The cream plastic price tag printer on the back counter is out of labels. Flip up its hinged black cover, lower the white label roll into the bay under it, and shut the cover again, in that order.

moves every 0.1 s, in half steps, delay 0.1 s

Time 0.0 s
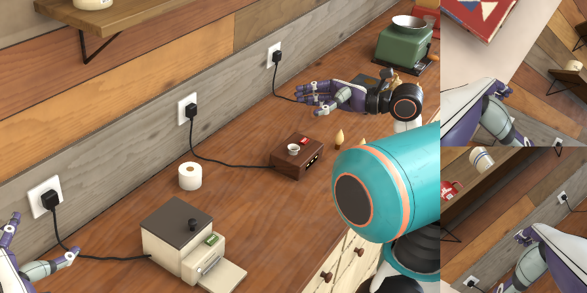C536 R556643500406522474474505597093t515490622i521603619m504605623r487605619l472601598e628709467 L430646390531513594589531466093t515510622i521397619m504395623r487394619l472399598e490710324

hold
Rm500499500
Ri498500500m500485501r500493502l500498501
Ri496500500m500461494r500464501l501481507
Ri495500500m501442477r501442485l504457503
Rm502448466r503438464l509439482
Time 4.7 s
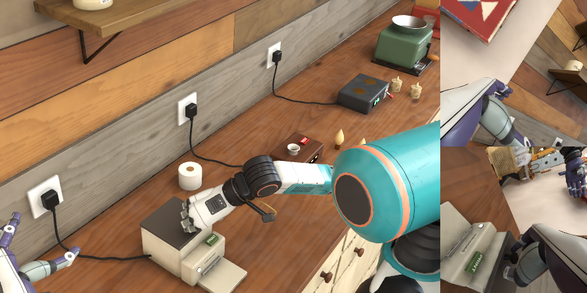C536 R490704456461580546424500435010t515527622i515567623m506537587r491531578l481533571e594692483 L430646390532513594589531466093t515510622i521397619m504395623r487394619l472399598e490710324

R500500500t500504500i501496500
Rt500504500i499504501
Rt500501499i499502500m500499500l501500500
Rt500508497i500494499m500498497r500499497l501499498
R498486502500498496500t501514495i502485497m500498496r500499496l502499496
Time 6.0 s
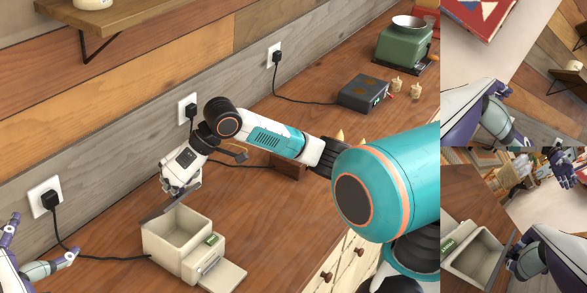C536 R477684465481593530433510426000t516538620i516560622m507533578r492529571l484530561e571673484 L430646390531513594589531466093t515510622i521397619m504395623r487394619l472398598e490710324

R440482545483494483500t500508499i501494499m500500497r500500497l500501500
R447492540485496487500t500505499i501496499m500500499r500500499
R460498529489498491500t500501500i500499500m500500502r500500501l500500501
R475500518493500493500t500499499i500501500
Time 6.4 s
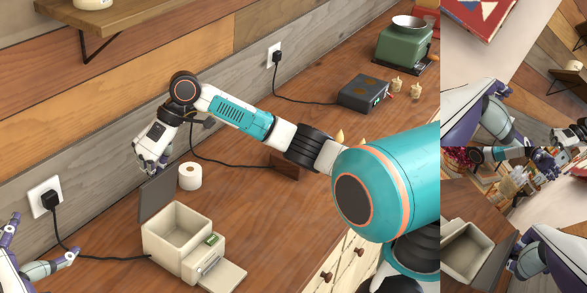C536 R465680475493599515439508421000t516538622i516560622m507532574r492528568l483530559e554660476 L430646390531513594589531466093t515510622i521397619m504395623r487394619l472398598e490710324

R491500509498500496500i499502500
Rt499500499
Rt499499499i499502500
Rt499496500i499505501
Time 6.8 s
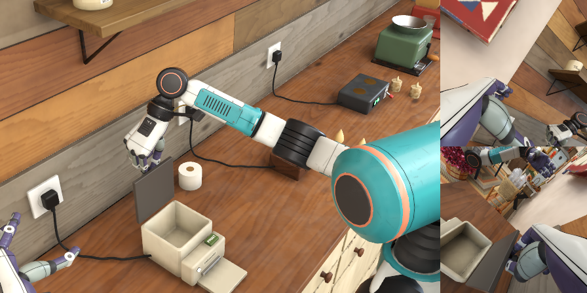C536 R462680477496599511440507421000t516536621i516561622m507532576r492528569l483530560e549655472 L430646390531513594589531466093t515510622i521397619m504395623r487394619l472398598e490710324

Rt499490500i499509501m500502505r500501503l500500504
Rt499488501i499513501m499503507l500501506
Rt500488501r500501503l500501505
Ri500505500m499502506r500501503
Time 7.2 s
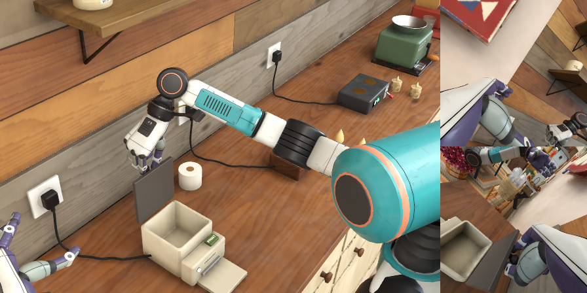C536 R462680477496599512439507421009t515528621i515570623m507533580r492529572l483530563e549655472 L430646390532513594589531466093t515510622i521397619m504395623r487394619l472398598e490710324

Rm500501503r499501503l499502504
Rt500498500m500501503r499501503l499502504
Rt500502500i500498500r500501503
R499488506500502500500t500499500i500501500r500501502
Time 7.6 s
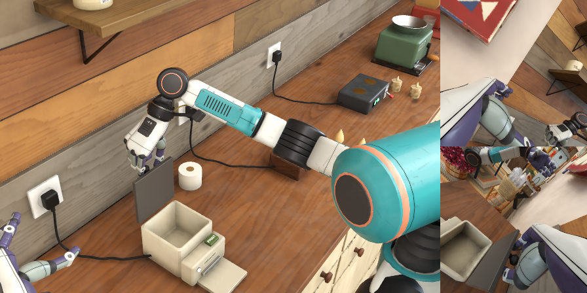C536 R462680477496599512439507421019t515521622i515575623m506535585r492530575l482532566e549655472 L430646390532513594589531466093t515510622i521397619m504395623r487394619l472398598e490710324

R497472516500504502500t500495500i500505500l500500501
R499470540500512504500t500491500i500509500l500500502
R504484572501522508500t500489500i500511499
R514506591501528510500t500488500i500511499
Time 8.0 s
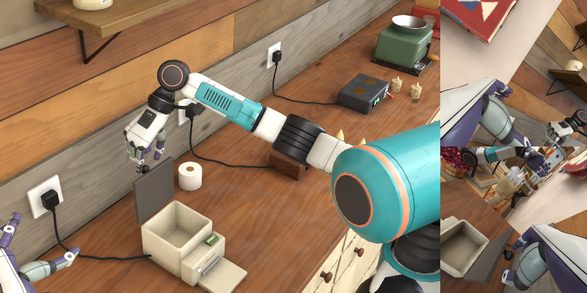C536 R461676482495599512436506424025t515517622i515579623m506536586r491531578l482533569e548651472 L430646390532513594589531466093t515510622i521397619m504395623r487394619l472398598e490710324

R522526597501530510500t500488500i500511498
R532540592501530510500t499488500i500511498
R539546585503526510500t500489500i500510498
R545552581505524508500
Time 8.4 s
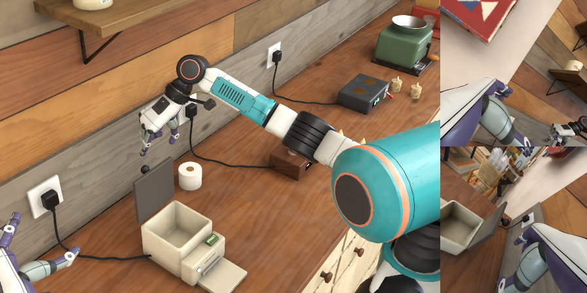C536 R465679500491599514422502438044t515504622i515590622m506536586r491531578l482532570e556655479 L430646390532513594589531466093t515510622i521397619m504395623r487394619l472398598e490710324

R548556576504522506500
R550560572504522506500
R548562570504520506500i500501500e556536521
R543564563502516504500e545528514
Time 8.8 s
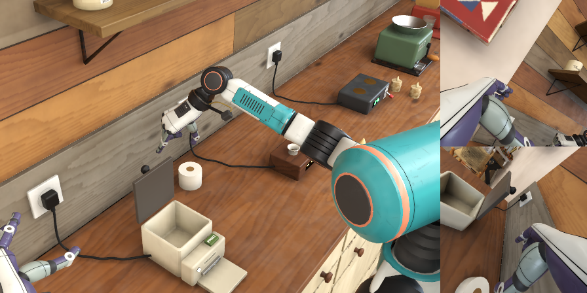C536 R475691518489598518412499453057t515496622i515598620m506536586r491531578l482532570e569666485 L430646390532513594589531466093t515510622i521397619m504395623r487394619l472398598e490710324

R536564549502514504500
R525558532502510502500
R513544517
R504524506502502500500
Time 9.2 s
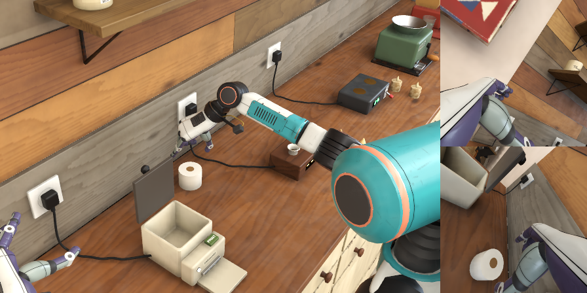C536 R484707531489597522406497465057t515495622i515599620m506536586r491531578l482532570e577672487 L430646390532513594589531466093t515510622i521397619m504395623r487394619l472398598e490710324

R502510500
hold
R500498498
hold
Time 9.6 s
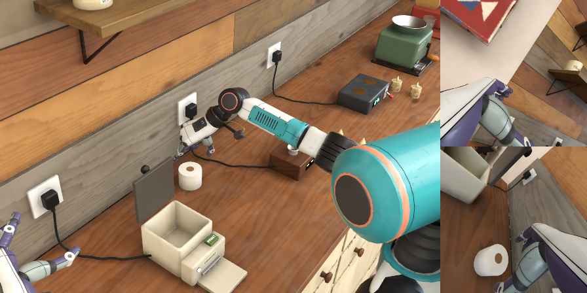C536 R485711532489597523406497466057t515495622i515599620m506536586r491531578l482532570e578674487 L430646390532513594589531466093t515510622i521397619m504395623r487394619l472398598e490710324

R498512498
R496532498
R496548496
R496552498
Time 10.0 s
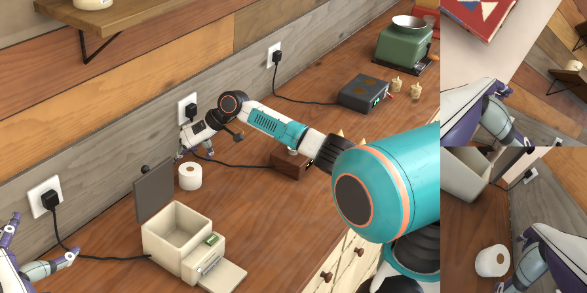C536 R484714532489597523406497466057t515495622i515599620m506536586r491531578l482532570e577675486 L430646390532513594589531466093t515510622i521397619m504395623r487394619l472398598e490710324

R498546500t500504500i500497501
R498534498500500502500t500505500i500496501
R502522498t500505500i500495501
R502508500t500505500i500496501
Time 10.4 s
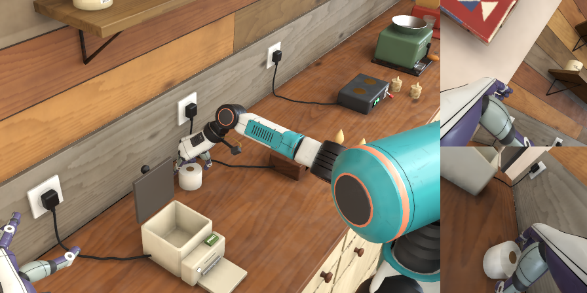C536 R483724531489597523406497466053t515498622i515597621m506536586r491531578l482532570e575678484 L430646390532513594589531466093t515510622i521397619m504395623r487394619l472398598e490710324

Ri500498500
R500498500
Ri500501500
Rt500502500i500496501
